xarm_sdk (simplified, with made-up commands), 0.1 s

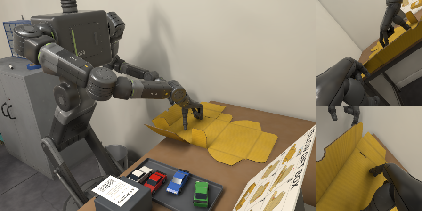R 470 207 814, 16 1 -99, 7 100 2, 96, tips 15 -13 123, 24 108 123, 6 108 125, -10 40 67, -21 39 60. L 302 362 816, 50 0 -87, -87 -1 -50, 32, tips 15 -14 124, 15 -79 125, 6 -43 74, -10 -40 66, -22 -39 60. Base. Camera 970 -730 1390, -54 73 -41, 82 57 -5
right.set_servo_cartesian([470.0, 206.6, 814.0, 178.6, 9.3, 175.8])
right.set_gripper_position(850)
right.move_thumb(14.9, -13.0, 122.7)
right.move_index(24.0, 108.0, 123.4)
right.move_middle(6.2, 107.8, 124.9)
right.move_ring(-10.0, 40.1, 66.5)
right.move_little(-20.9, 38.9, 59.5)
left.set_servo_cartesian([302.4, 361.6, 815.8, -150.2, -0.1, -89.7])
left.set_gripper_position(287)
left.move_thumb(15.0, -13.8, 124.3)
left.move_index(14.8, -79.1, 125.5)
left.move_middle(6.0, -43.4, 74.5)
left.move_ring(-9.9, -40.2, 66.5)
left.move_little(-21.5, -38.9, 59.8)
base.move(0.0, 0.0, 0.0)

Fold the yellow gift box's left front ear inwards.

right.set_servo_cartesian([468.1, 202.9, 804.6, 179.6, 9.0, 176.3])
right.set_gripper_position(795)
right.move_thumb(15.0, -3.8, 124.8)
right.move_index(24.1, 110.5, 122.4)
right.move_middle(8.1, 97.0, 126.8)
right.move_ring(-10.1, 40.3, 66.1)
right.move_little(-20.5, 38.9, 59.3)
left.set_servo_cartesian([303.3, 361.6, 815.3, -150.3, -0.2, -89.6])
left.set_gripper_position(286)
left.move_thumb(15.1, -13.9, 124.3)
left.move_index(14.9, -79.0, 125.4)
left.move_middle(6.0, -43.8, 74.5)
left.move_ring(-9.9, -39.9, 66.4)
left.move_little(-20.9, -38.9, 59.9)
